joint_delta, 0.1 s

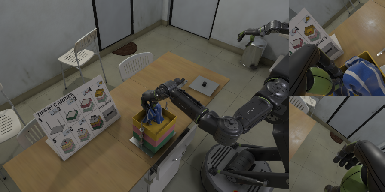R joints 72 97 -67 130 63 -53 43, 423 -378 268, 22 -1 -98, 98 1 22, 48, tips 15 15 124, 21 78 125, 4 79 125, -13 79 122, -28 81 109. L joints 100 87 -97 92 85 -56 10, 476 519 231, 0 0 -100, -100 -5 0, 0, tips 13 -38 125, 21 -48 125, 4 -50 124, -13 -47 122, -28 -49 109. Torso joints 399. Base. Camera -43 1105 1058, 50 -52 -69, -71 -71 1

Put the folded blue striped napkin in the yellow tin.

R500500500500500500500501t500499500i500501500m500500500r500500500l500500500 L479536491538496512504500t504481493i499509496m500502499r500499500l500500500 B500500500
